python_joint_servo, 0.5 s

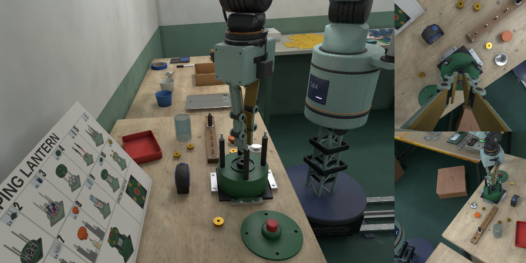R joints -32 45 90 0 45 96, 755 448 150, 0 0 -100, -90 -44 0, 14. Torso joints 233. Base. Camera 1049 998 525, -26 -83 -49, -94 33 -6
arm.servo_j([-0.553, 0.782, 1.578, 0.002, 0.785, 1.668])
arm.gripper.move(0.014)
torso.move(0.233)
base.move(0.000, 0.000, 0.000)

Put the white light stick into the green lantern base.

arm.servo_j([-0.553, 0.798, 1.592, 0.002, 0.748, 1.668])
arm.gripper.move(0.009)
